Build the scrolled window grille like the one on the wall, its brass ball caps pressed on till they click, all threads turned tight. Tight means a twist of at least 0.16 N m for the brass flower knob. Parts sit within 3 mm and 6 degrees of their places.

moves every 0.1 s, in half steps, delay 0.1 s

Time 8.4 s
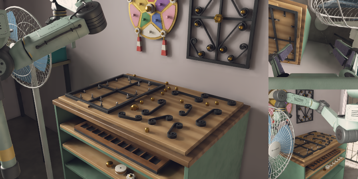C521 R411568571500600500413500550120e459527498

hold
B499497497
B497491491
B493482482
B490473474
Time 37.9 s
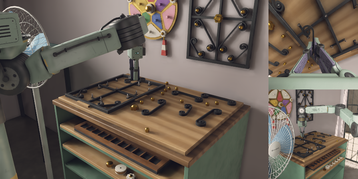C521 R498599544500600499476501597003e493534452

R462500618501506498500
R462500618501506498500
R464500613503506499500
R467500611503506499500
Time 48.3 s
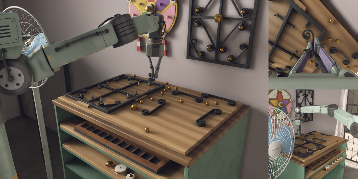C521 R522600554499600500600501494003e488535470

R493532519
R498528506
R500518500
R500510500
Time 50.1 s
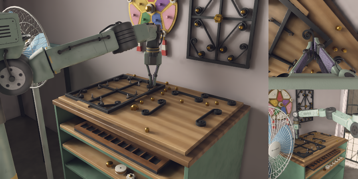C521 R521611558500600500600500495003e488542474

R500514500
R500518500
R500520500
R500520500
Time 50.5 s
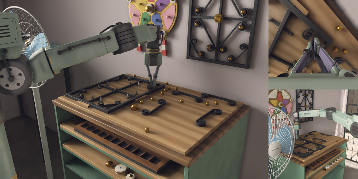C521 R521612558500600501600500495004e488543473

hold
hold
hold
R500500500
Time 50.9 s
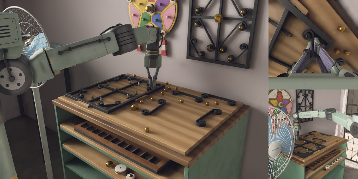C521 R521614558500600500600500495003e488544474

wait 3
R500502500500500500510
R500502500500500500508
hold
hold
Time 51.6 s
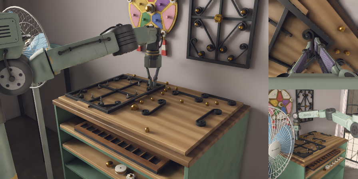C521 R521614558500600500600500495010e488544474

R500494500
R502482501
R503466497502492501500
R506452489502474501500
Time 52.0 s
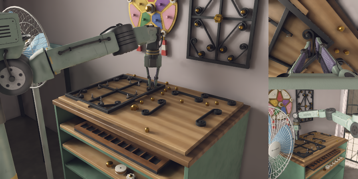C521 R521613558500600500600500495014e488543474

R515448471500460500500
R530450443500456500500
R544460416500452500500e520472429
R553476400500436500500e523480417
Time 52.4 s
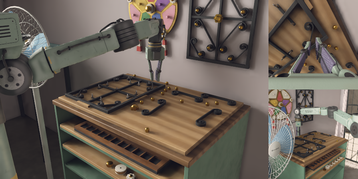C521 R524603552500600500598500519014e489539468

R552490402500424500500e521494420
R550500406497420501500e517502427
R548500411497420501500e513506437
R545502414500418500500e512508438
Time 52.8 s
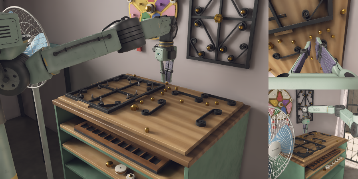C521 R535599531500600500576500565014e494536451

R545500414500416500500e509508437
R544500416500418500500e505506442
R544500416498420499500
R546502413498418499500
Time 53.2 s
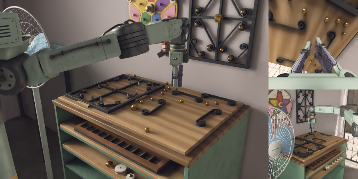C521 R544599514500600500528500596014e496538437

R548500413500418500500
R552500406500418500500e497508450
R552502402500420500500e498506454
R552504402498428499500e497508458
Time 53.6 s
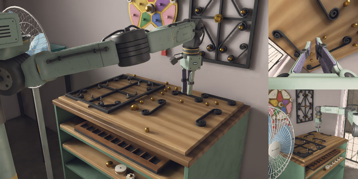C521 R554599495500600500470500595014e496541426

R546512411498440499500e498514465
R537524431498454499500
R523534457500470500500
R511534481500484500500
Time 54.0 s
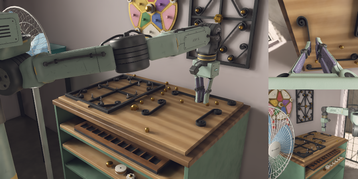C521 R564602477500600500432500573014e495543418

R504528495
R499516502
R499508502
R500502500
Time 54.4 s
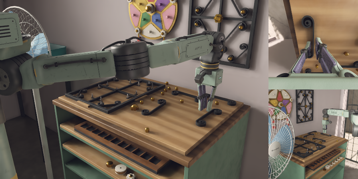C521 R565608474500600500427500568014e496547417

hold
hold
R500516500
R500530500500502500500
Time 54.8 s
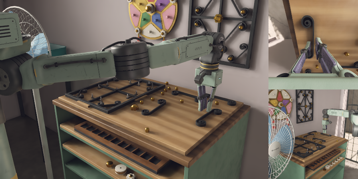C521 R565608474500600500427500568014e496547417

R500534500
R500526500
R500516500
Re498494499
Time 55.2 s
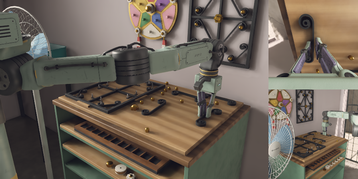C521 R565615474500600500428500569014e496550417

hold
hold
R499500502500500500486
hold
